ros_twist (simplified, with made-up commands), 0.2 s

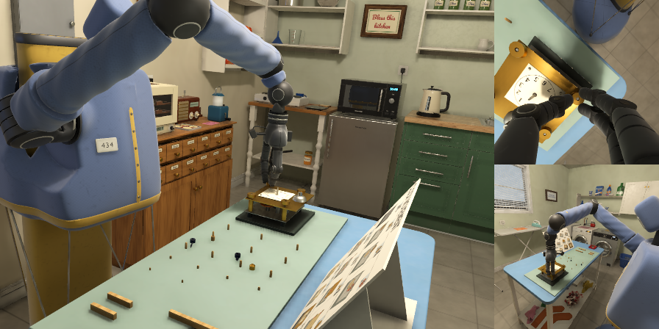R 552 259 106, -1 0 -100, -71 71 1, 8, tips 0 -17 176, 15 13 178, -15 13 178. Base. Camera 1141 -782 472, -53 81 -26, 82 57 8

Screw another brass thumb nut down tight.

twist: {linear: {x: -0.002, y: 0.000, z: -0.001}, angular: {x: -0.01, y: -0.04, z: -1.86}}
gripper: {position: 0.000}
thumb: {thumb_x: 0.000, thumb_y: 0.000, thumb_z: 0.000}
index: {index_x: 0.000, index_y: 0.000, index_z: 0.000}
middle: {middle_x: 0.000, middle_y: 0.000, middle_z: 0.000}
cmd_vel: {linear: {x: 0.000, y: 0.000}, angular: {z: 0.00}}
